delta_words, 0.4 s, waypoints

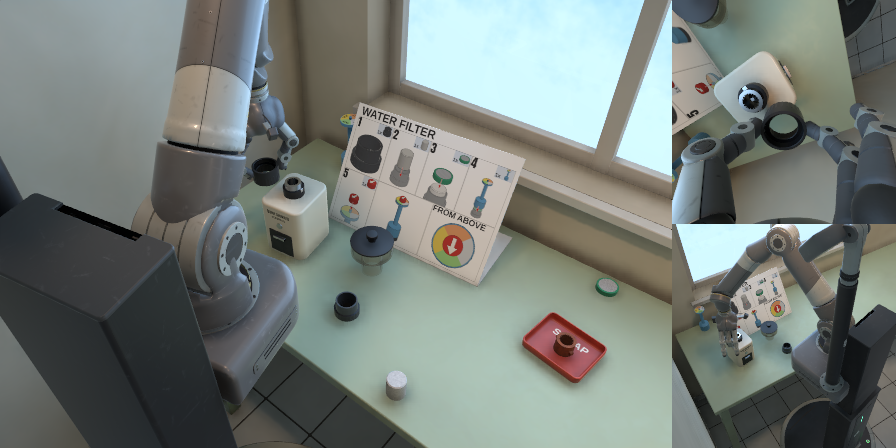R -187 764 1031, 0 100 0, -92 0 -39, 52, tips 0 -39 175, 30 95 176, 0 36 178, -30 96 176. Base. Camera 993, -2 68 74, 100 4 0

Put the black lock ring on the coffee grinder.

R right 57 down 1 ccw 23 close 15t500516496i500500500m500476493r500500500 B500500500
